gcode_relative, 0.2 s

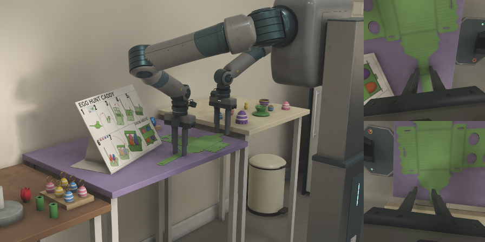R 556 -169 35, 0 0 -100, 100 0 0, 48. L 536 141 12, 0 0 -100, -98 -19 0, 33. Base. Camera -778 1526 661, 66 -70 -26, -73 -69 0

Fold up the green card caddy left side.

T2 G91 G1 X3.8 Y9.0 Z1.0 A0.0 B0.0 C-2.0 S27.1
